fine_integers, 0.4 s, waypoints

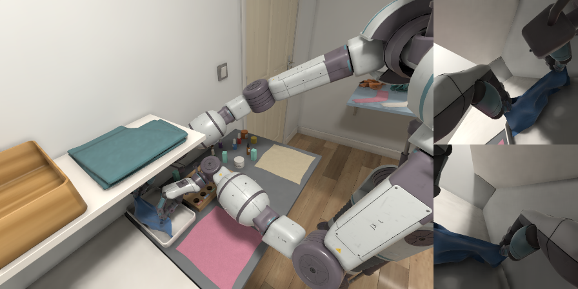R 919 134 112, 40 43 -81, 55 59 59, 0, tips 22 44 154, 30 61 154, 11 61 155. L 741 207 115, 37 46 -81, -51 -62 -59, 0, tips 22 -45 152, 30 -57 153, 9 -58 153. Base. Camera 355 606 755, 28 -78 -57, -96 -27 -9
91920,13400,11175,10200,25999,8438,0,2172,4445,15424,3032,6098,15444,1096,6124,15490,74079,20722,11530,-23853,8500,-2771,0,2178,-4453,15229,2975,-5742,15317,869,-5790,15314,0,0,0

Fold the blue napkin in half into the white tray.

91174,11356,9271,10333,26349,7786,0,2618,8626,13481,2783,3599,14203,661,4790,14712,73208,18771,9460,-24390,8569,-2513,0,2640,-7819,13711,2799,-3571,14191,740,-4818,14737,3,-1,0
